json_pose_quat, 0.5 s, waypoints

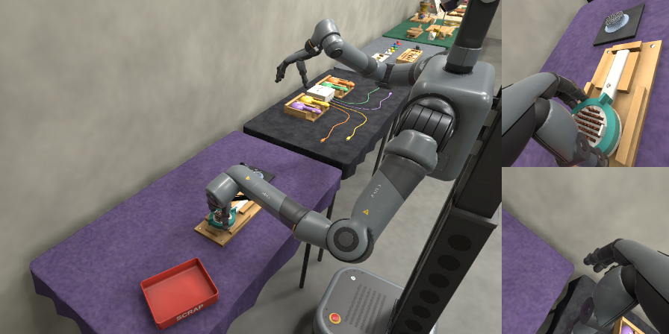R 571 -167 335, 0 0 -100, 100 0 0, 96, tips 17 -13 122, 29 106 124, 6 107 125, -18 107 121. L 546 340 47, 0 0 -100, -72 69 0, 78, tips 18 -1 124, 28 -95 125, 6 -95 124, -13 -41 58. Camera 54 984 825, 42 -70 -58, -85 -53 2
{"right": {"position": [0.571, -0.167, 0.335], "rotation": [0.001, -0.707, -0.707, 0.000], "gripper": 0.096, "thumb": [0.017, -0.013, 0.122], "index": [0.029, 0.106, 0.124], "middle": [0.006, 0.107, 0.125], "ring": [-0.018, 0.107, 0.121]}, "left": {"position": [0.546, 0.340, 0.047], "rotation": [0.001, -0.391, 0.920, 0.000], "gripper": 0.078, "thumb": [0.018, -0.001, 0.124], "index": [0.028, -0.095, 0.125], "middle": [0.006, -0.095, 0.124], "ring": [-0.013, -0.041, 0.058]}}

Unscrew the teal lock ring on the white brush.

{"right": {"position": [0.572, -0.166, 0.335], "rotation": [0.000, -0.707, -0.707, 0.000]}, "left": {"position": [0.544, 0.338, 0.042], "rotation": [-0.002, -0.767, 0.642, -0.001], "gripper": 0.063, "thumb": [0.021, -0.041, 0.120], "index": [0.027, -0.075, 0.126], "middle": [0.006, -0.073, 0.122]}}
